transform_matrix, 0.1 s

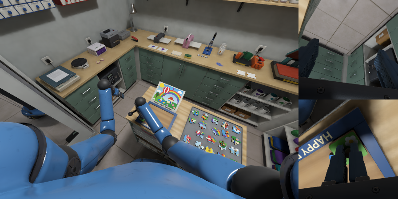R 475 102 52, 0 0 -100, 74 68 -1, 10. L 590 324 168, 35 -1 -94, 3 100 0, 94. Base. Camera 104 7 822, 59 6 -81, 9 -100 0
right matrix: -0.678 0.735 -0.003 0.475 0.735 0.678 -0.004 0.102 -0.001 -0.005 -1.000 0.052; gripper: 0.010
left matrix: -0.938 0.029 0.346 0.590 0.028 1.000 -0.007 0.324 -0.346 0.003 -0.938 0.168; gripper: 0.094
base: 0.000 0.000 0.000

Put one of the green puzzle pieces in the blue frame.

right matrix: -0.678 0.735 -0.004 0.476 0.735 0.678 -0.004 0.102 -0.001 -0.006 -1.000 0.050; gripper: 0.000
